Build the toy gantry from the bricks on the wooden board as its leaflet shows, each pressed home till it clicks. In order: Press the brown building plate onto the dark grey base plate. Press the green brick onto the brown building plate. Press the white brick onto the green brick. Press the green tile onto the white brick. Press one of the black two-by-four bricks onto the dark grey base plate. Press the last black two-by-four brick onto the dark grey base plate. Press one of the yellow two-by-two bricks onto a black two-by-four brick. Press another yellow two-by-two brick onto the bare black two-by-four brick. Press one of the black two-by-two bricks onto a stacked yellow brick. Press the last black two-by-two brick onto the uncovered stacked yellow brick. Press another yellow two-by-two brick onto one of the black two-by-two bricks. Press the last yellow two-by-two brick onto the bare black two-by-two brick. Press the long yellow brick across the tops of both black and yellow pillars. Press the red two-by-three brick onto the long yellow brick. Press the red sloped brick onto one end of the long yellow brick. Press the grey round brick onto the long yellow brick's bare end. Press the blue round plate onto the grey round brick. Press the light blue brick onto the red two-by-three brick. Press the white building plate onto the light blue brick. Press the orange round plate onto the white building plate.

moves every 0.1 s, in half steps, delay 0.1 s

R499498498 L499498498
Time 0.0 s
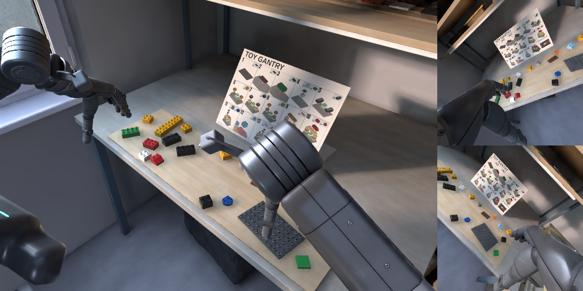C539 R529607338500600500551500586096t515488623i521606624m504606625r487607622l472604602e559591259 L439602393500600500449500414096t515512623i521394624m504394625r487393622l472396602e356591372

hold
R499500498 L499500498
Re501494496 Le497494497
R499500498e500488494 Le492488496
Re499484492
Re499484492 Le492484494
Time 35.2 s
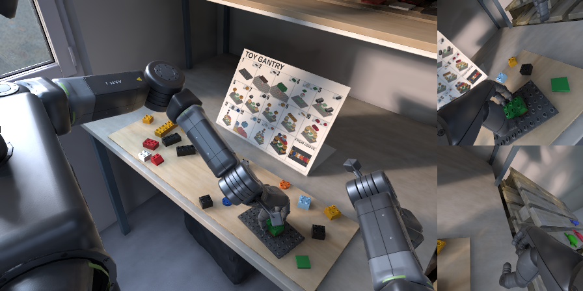C539 R597656354501600501599499513027t516518606i516575607m506544574r490540566l478539560e551597274 L537670378500600501418501443029t516478624i524433625m501434625r490457556l478458551e466592418

L480450511t499505500i500493500m501493500r500502503l500502503e487466519
L464444525500498500500t499503500m503493500r500503504l500501503
L439458546500496500500t499501500i500496500m504495500r500502506l501502506
L418476559500494500500t499498500l501500504
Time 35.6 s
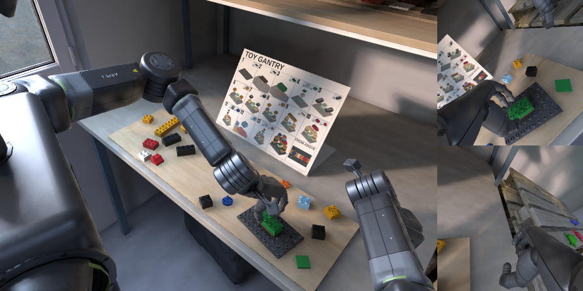C539 R597656354501600501599499513027t516518606i516575607m506544574r490540566l478539560e551597274 L533661380501600501418501443039t516482624i524427625m502428625r490459558l478459553e463586422

L406490567500494500500m503500500l500500503e416482558
L406496567498494501500r500500502l500500502e413484550
L408500566499492503500r500500502e405488549
L408502566501492502500r500500502e400494542
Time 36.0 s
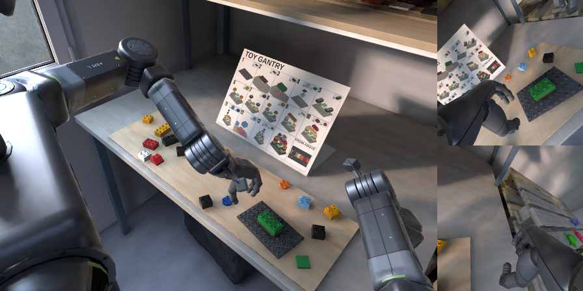C539 R597656354501600501599499513027t516518606i516575607m506544574r490540566l478539560e551597274 L514659394501600500421501439039t515480624i524426625m506427625r490460563l478460558e442582436

L408504565500492500500r500500502l500500501e396492535
L406504565500492500500r500500502e387492529
L408504565500492500500e384494520
L410502564501494502500l501501501e380490513
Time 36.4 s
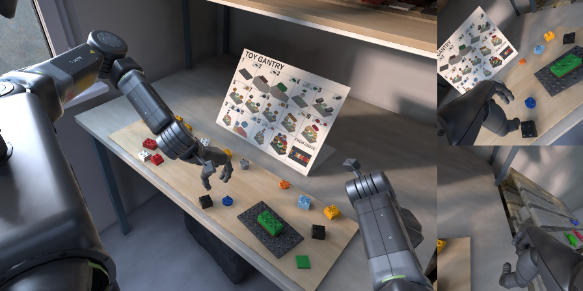C539 R597656354501600501599499513027t516518606i516575607m506544574r490540566l478539560e551597274 L497659406501600500424501435039t515480624i524426625m506427625r490460565l478460559e425581441

L410502564501492502500e379492503
L410504564500492500500e375490493
L410504566500492500500
L410502564500492500500
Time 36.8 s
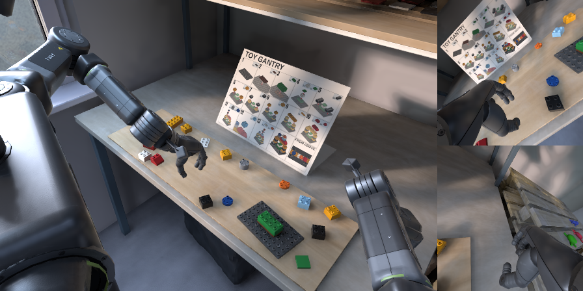C539 R597656354501600501599499513027t516518606i516575607m506544574r490540566l478539560e551597274 L479660419500600500428500431039t515480624i524426625m506427625r490460566l479461560e400579441

L410502564500492500500
L410502564500494500500
L410504566501494502500
L412506563500492500500
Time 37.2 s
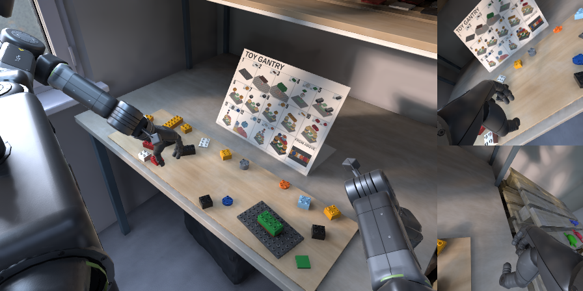C539 R597656354501600501599499513027t516518606i516575607m506544574r490540566l478539560e551597274 L461661433500600500431500428039t515480624i524426625m506427625r490460566l479461560e374578434

L415510560500494500500
L423512553500494500500
L444514540
L466516524
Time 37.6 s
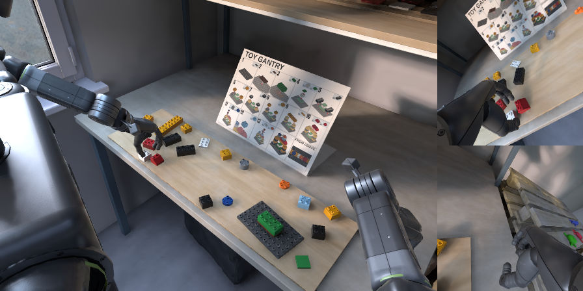C539 R596655354501600501599499513027t516518606i516575607m506544574r490540566l478539560e551597274 L441664446500600500435500424039t515480624i524426625m506427625r490460566l479461560e356577421

L485510511
hold
hold
L501498497
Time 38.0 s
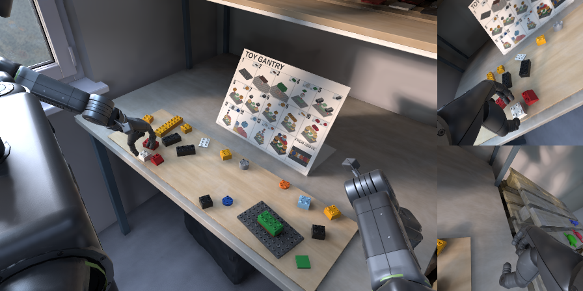C539 R597656354501600501599499513027t516518606i516575607m506544574r490540566l478539560e551597274 L438666449500600500435500424039t515480624i524426625m506427625r490460566l479461560e355577421

hold
Lt500495500i500504500m500505500
L501498497
Li500504500m500505500
Lt500496500i500504500m500505500
Li500504500m500505500
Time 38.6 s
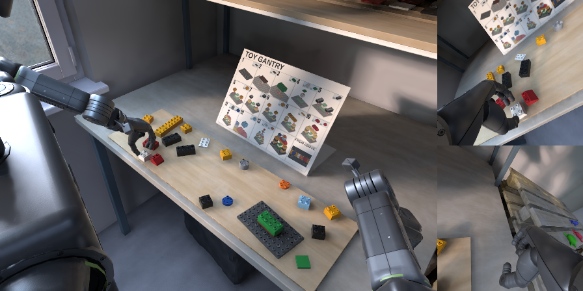C539 R597656354501600501599499513027t516518606i516575607m506544574r490540566l478539560e551597274 L438666449500600500435500424030t515476624i524430625m506431625r490460566l479461560e355577421

Lt500496500i500504500m500505500
Lt500496500i500504500m500505500
Lt500496500i500504500m500505500
Lt500496500i500504500m500505500
